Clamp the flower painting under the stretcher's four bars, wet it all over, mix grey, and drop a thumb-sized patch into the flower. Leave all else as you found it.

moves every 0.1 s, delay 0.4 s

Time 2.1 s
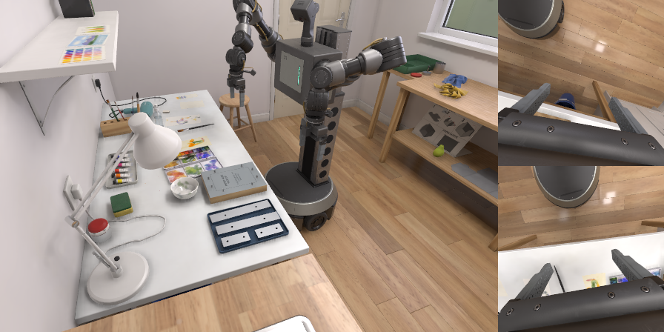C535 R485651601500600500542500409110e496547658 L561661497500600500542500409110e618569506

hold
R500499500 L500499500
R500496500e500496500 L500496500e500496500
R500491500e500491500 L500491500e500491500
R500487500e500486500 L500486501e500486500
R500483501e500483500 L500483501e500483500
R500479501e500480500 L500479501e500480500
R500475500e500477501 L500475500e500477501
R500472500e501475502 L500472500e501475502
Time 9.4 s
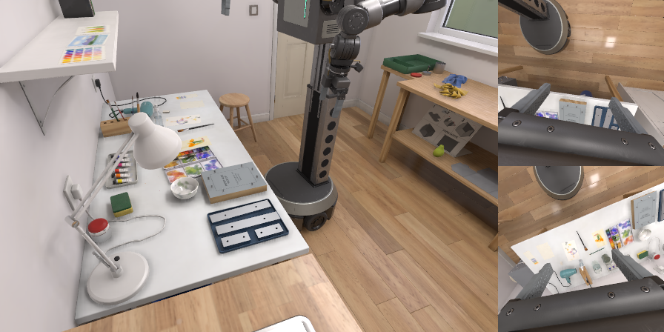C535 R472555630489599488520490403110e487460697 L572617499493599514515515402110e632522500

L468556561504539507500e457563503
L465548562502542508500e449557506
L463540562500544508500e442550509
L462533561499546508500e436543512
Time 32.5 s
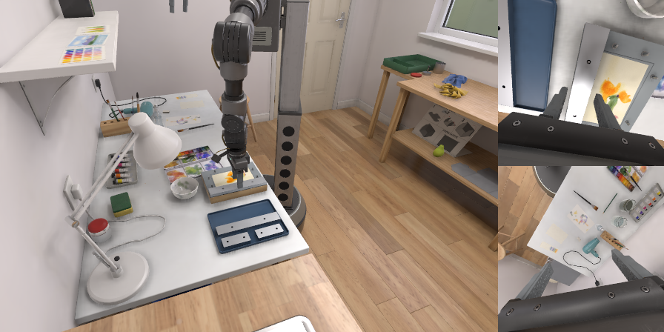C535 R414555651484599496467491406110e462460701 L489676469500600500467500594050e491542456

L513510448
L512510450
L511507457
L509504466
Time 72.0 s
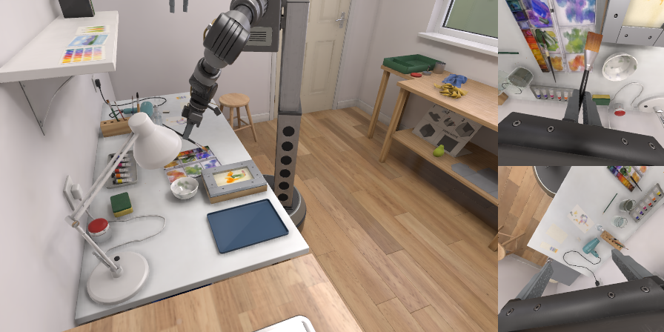C535 R415555651484599495467490406110e462460701 L438648501458590489520497402009e485546457

L550519489497491496500
L539515492497493497500
L525509496498495498500e498517504
L511504499e496508502
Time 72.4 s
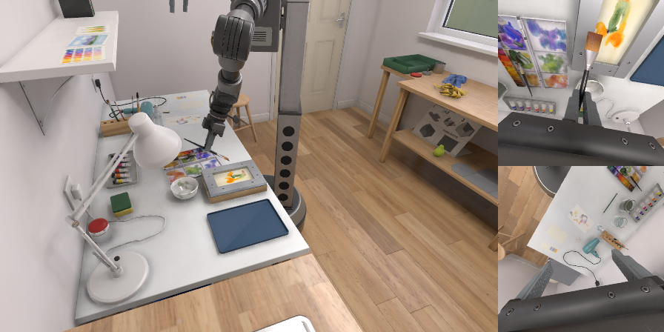C535 R415555651484599495467490406110e462460701 L460656493466592480533492406009e489545456

hold
hold
hold
hold
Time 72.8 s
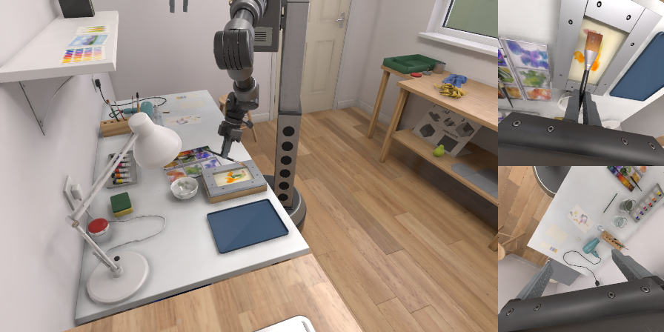C535 R415555651484599495467490406110e462460701 L475662490472592474541487410009e489552457

L500500500
hold
hold
hold
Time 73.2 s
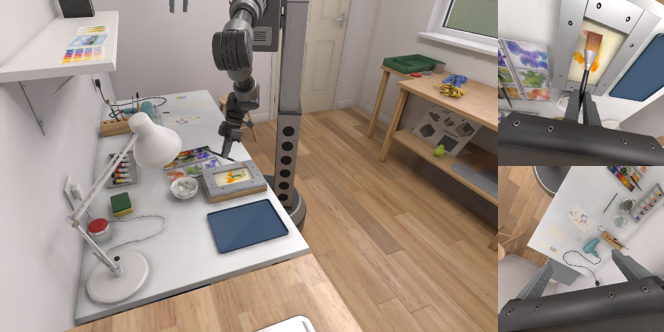C535 R414555651484599495467490406110e462460701 L475662490472592474541487410009e489553458

L503511502
L506521504
L506524504
L503518501
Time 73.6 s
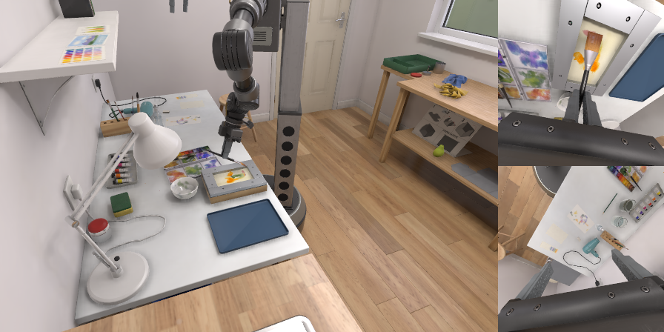C535 R414555651484599495467490406110e462460701 L474662490472592474541487410009e489553458

L492510497
L480503494
L471499490
L468499489500500500500
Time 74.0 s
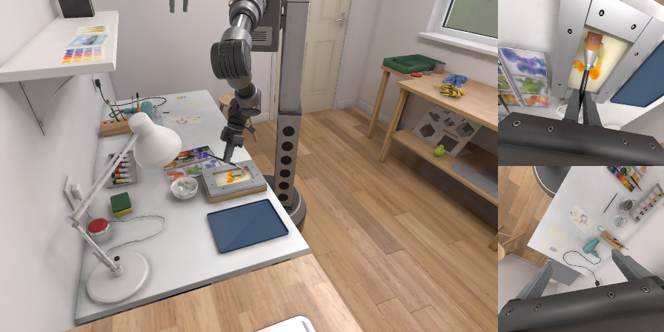C535 R415555651484599495467490406110e462460701 L476669491472592474541487410009e487559459

L468499488
L468499488
L468499488
L469499489500500501500
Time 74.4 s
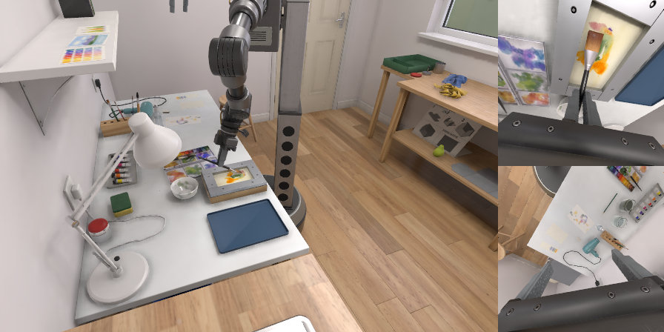C535 R415555651484599495467490406110e462460701 L468671488472592474541487410009e485558459

L478495494499501507500
L487490498497502514500
L496487500496502518500
L501487500495502518500
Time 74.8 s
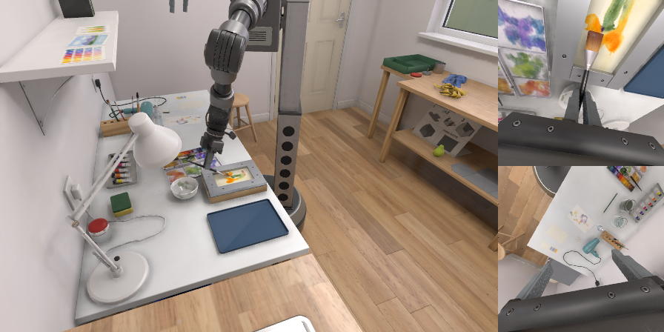C535 R415555651484599496467490406110e462460701 L455670483471592474541488410009e483554459

L504488499495502517500e510531506
L504491498496501514500e511529506
L502495497497500508500
L501494498499500500500
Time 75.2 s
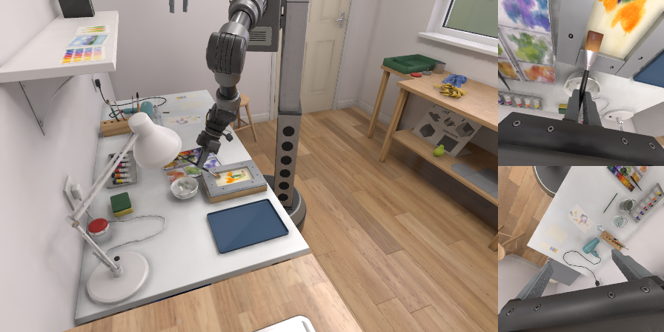C535 R414555651484599495467490406110e462460701 L450667483456585472541492409009e484555459

L504491501502500494500
L515492503503499490500
L529500506503499488500
L541507507503499487500
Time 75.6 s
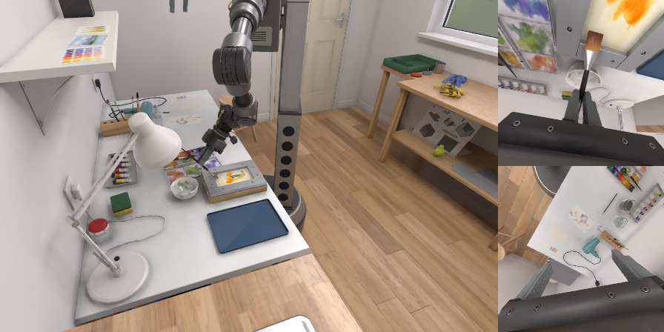C535 R415555651484599495467490406110e462460701 L451664482443576470541494409009e488564460

L545510507503498487500
L544511507503498487500
L540511507502498488500
L531512506501499491500
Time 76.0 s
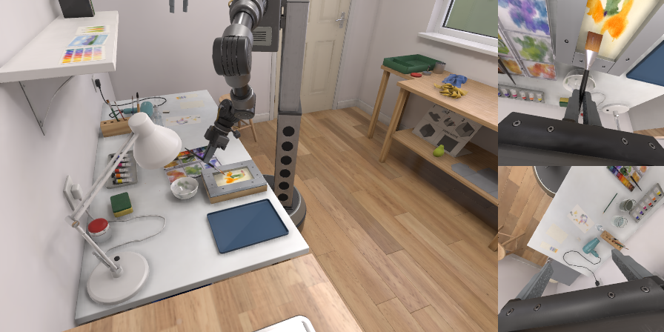C535 R414555651484599495467490406110e462460701 L458663483454584472541492409009e488557458

L519514505
L501512500
L485506494
L473501490
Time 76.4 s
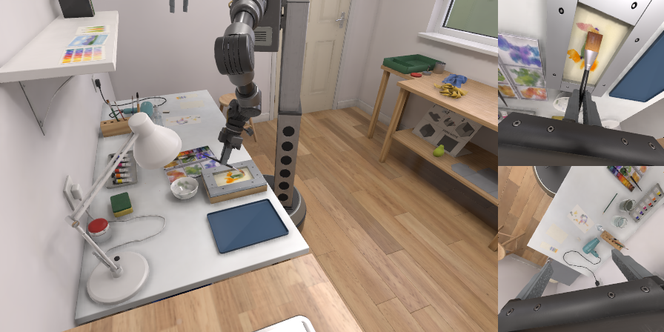C535 R415555651484599496467490406110e462460701 L475667486469591474541488410009e490556458

L469499489501500499500
L467499488
L467499489
L468499488
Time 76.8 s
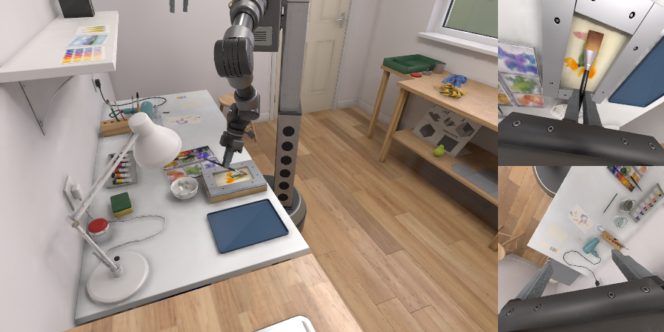C535 R415555651484599496467490406110e462460701 L473671485471592474541487410009e489557458

L468499489
L474496492499501505500
L483491496497501512500
L494488499496502518500
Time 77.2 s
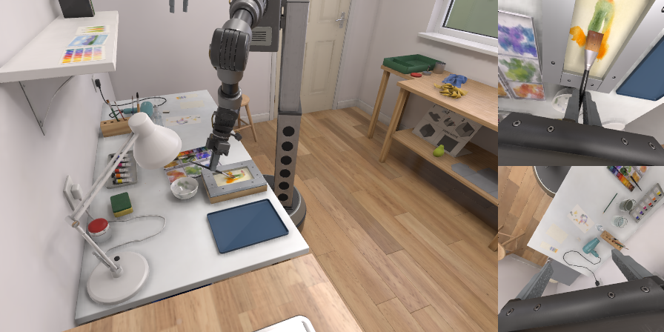C535 R414555651484599495467490406110e462460701 L461671481472592475541488410009e487553458

L500486500495502520500
L504486500495502520500
L504489498495501515500
hold
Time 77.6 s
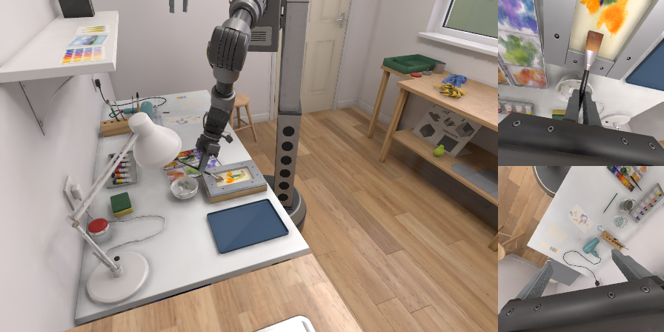C535 R414555651485599496467490406110e462460701 L452669478463589473541490410009e486552458

L501495498499500499500
L504491501502500493500
L516492503503499489500
L531500506504499488500
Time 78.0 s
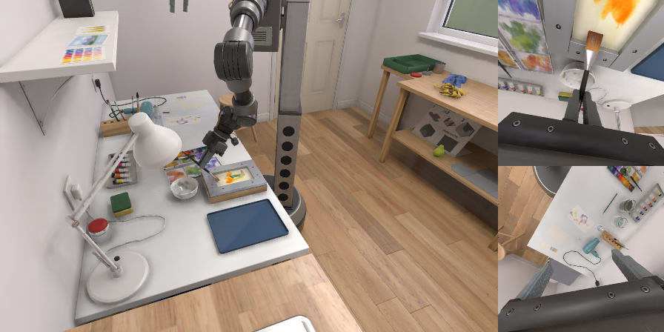C535 R415555651484599495467490406110e462460701 L453664478444577470541494409009e489560459

L542508508503499487500
L545511507503499487500
L533508506502499491500
L516504502501499495500
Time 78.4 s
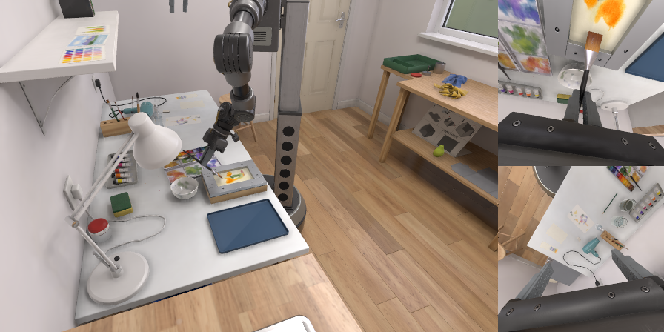C535 R414555651484599496467490406110e462460701 L456662478451582471541492409009e489555458

hold
hold
hold
L514504503501499497500
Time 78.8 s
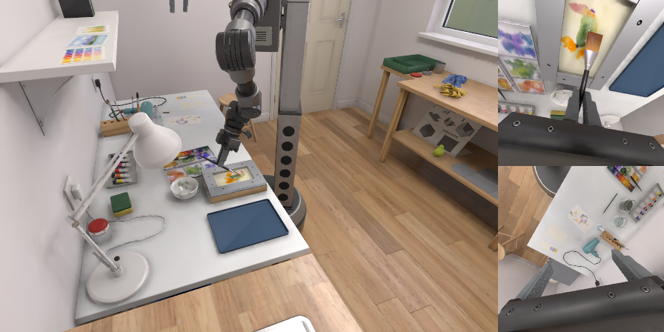C535 R415555651484599496467490406110e462460701 L471665481464589473541490409009e491553457

L527509505501499493500
L526513505501499494500
L513513503
L495509498500500499500
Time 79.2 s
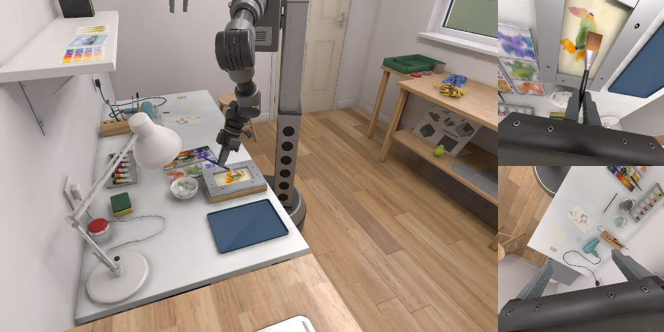C535 R414555651484599495467490406110e462460701 L471665481465590473541489409009e491552457

L480504494
L470500489
L467499488
L468499488
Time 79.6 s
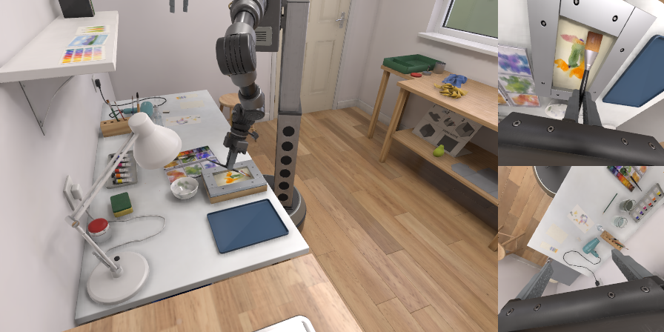C535 R415555651484599495467490406110e462460701 L479670482471592474541487410009e491556458

L468499489
L468499489
L469498489500500501500
L477494493499501508500
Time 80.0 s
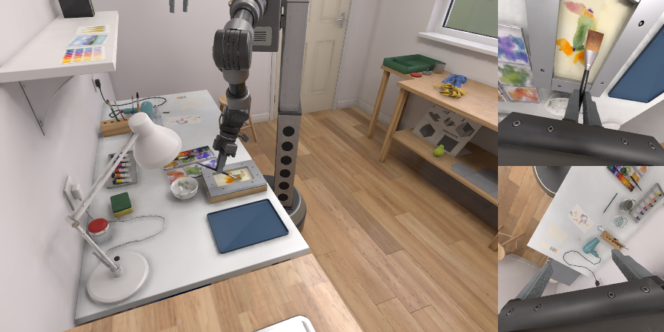C535 R414555651484599495467490406110e462460701 L468671478471592474541487410009e489552457

L487488497497502516500
L497485500495503521500
L502485500495502522500
L504488498495501517500e511528505
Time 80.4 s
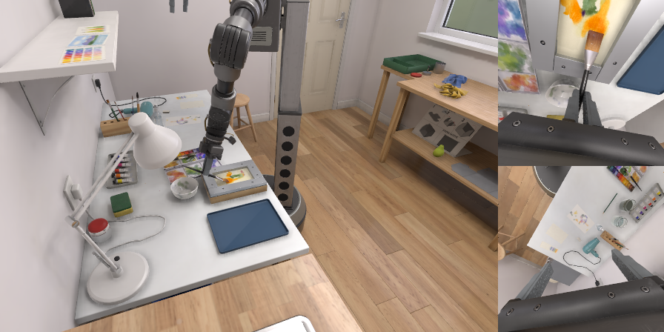C535 R414555651484599496467490406110e462460701 L455670474470592474541488410009e487550457

hold
L501498499498500504500
hold
hold
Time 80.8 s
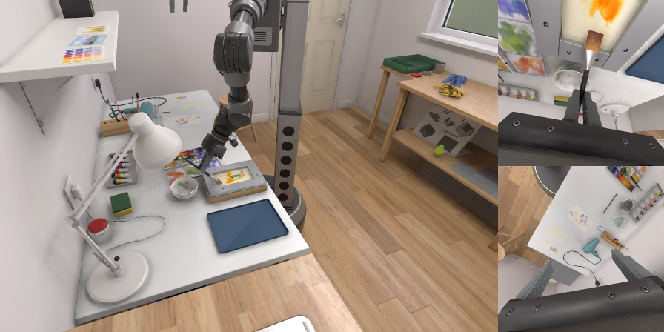C535 R415555651484599495467490406110e462460701 L454665474447580471541494409009e489555458

hold
hold
hold
hold
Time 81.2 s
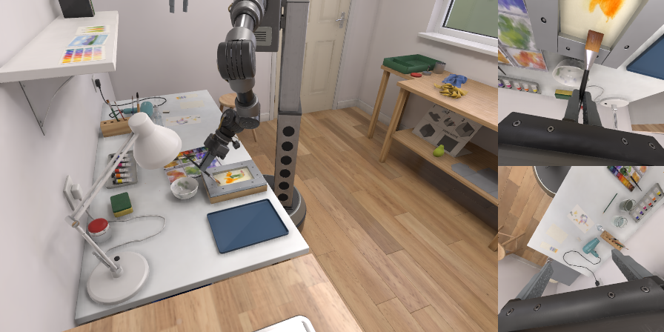C535 R414555651484599495467490406110e462460701 L454664473443576469541494409009e491559459

L502487501
L503474504500501500500
L494467514501503500500
L481469526501506501500
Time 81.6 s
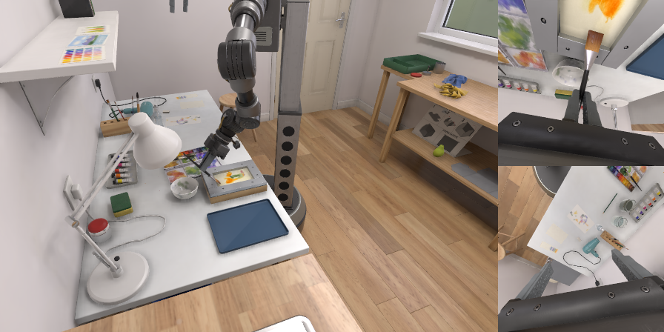C535 R415555651484599495467490406110e462460701 L454664473443576469541494409009e491560459

L468473535501508501500
L462477540501510501500
L460479541502510501500
L461481541502510502500
